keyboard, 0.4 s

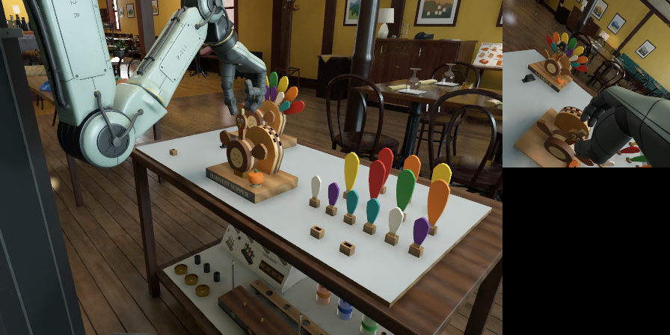R -21 186 873, 1 100 0, 73 -1 69, 38, tips 19 28 148, 31 84 150, 8 85 149, -14 48 78. Base. Camera 420, 0 38 93, 100 -1 0

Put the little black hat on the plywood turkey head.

> a9 r13 w47 q10 ring 0 0 1
